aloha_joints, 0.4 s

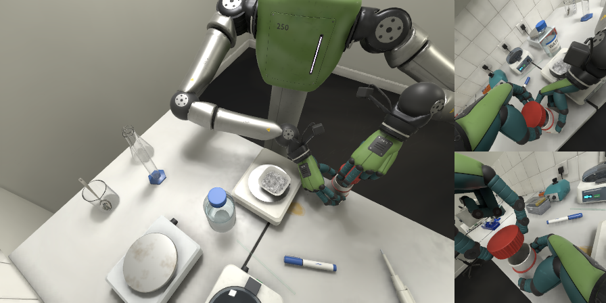R joints 66 13 -99 106 8 -41 142, 417 233 961, -17 85 -50, 99 14 -8, 53, tips 15 14 124, 24 80 125, 6 84 125, -10 41 57, -22 41 52. L joints 33 64 -23 137 65 -82 29, 417 233 1053, 0 0 -100, -90 44 0, 48, tips 14 -14 124, 24 -77 125, 6 -77 125, -10 -43 56, -22 -41 51. Camera 800 58 1593, -52 -25 -82, -36 93 -5
[0.573, 1.118, -0.400, 2.387, 1.134, -1.432, 0.504, 0.50, 0.014, -0.014, 0.124, 0.024, -0.077, 0.125, 0.006, -0.077, 0.125, -0.010, -0.043, 0.056, -0.022, -0.041, 0.051, 1.160, 0.219, -1.721, 1.847, 0.144, -0.719, 2.470, 0.56, 0.015, 0.014, 0.124, 0.024, 0.080, 0.125, 0.006, 0.084, 0.125, -0.010, 0.041, 0.057, -0.022, 0.041, 0.052]

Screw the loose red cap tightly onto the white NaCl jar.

[0.510, 1.120, -0.419, 2.389, 1.073, -1.381, 0.503, 0.35, 0.017, -0.038, 0.119, 0.022, -0.065, 0.123, 0.006, -0.065, 0.122, -0.011, -0.043, 0.055, -0.021, -0.041, 0.051, 1.160, 0.219, -1.721, 1.847, 0.143, -0.720, 2.470, 0.40, 0.017, 0.043, 0.118, 0.022, 0.064, 0.123, 0.006, 0.069, 0.122, -0.010, 0.042, 0.056, -0.022, 0.042, 0.051]
